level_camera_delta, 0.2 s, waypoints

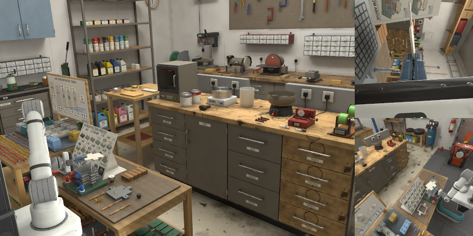R -579 755 1751, 87 3 48, -4 -99 15, 2. Base. Camera 954, -1 29 96, 100 5 0

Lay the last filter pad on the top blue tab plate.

R464506495513476505499 B500500500
